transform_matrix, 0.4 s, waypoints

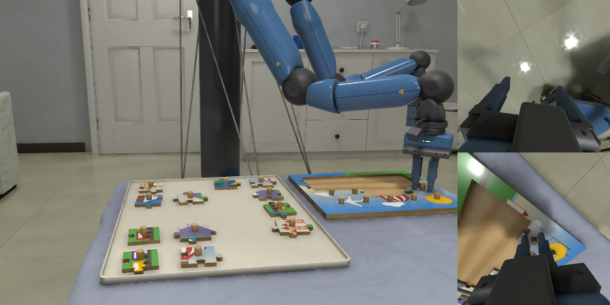R 600 -243 27, 0 0 -100, 100 -3 0, 21. L 473 428 72, 0 0 -100, 0 -100 0, 94. Base. Camera 698 -1242 322, -52 82 -24, 85 53 0
right matrix: 0.030 1.000 0.000 0.600 1.000 -0.030 0.000 -0.243 0.000 0.000 -1.000 0.027; gripper: 0.021
left matrix: 1.000 0.000 0.000 0.473 0.000 -1.000 0.000 0.428 0.000 0.000 -1.000 0.072; gripper: 0.094
base: 0.000 0.000 0.000

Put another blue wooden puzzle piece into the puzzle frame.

right matrix: 0.030 1.000 0.001 0.600 1.000 -0.030 0.000 -0.243 0.000 0.001 -1.000 0.035; gripper: 0.061
left matrix: 1.000 0.000 0.000 0.473 0.000 -1.000 0.000 0.428 0.000 0.000 -1.000 0.073
base: -0.001 -0.001 0.000
